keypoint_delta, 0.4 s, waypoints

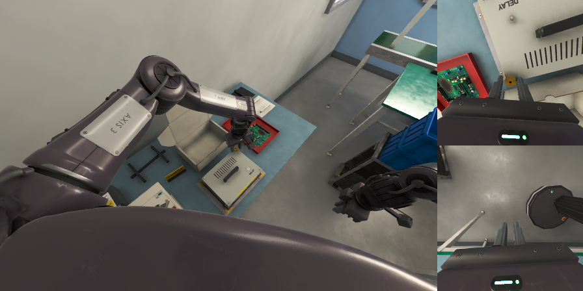R 435 611 111, -1 100 0, -63 -1 -77, 12. L 83 661 396, 1 100 1, -92 1 -40, 30. Base. Head 10 58. Camera 742, 0 85 53, 100 0 0

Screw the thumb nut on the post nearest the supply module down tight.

R500500500500500500500500500 L500500501526501473473501526 B500500500 E500500
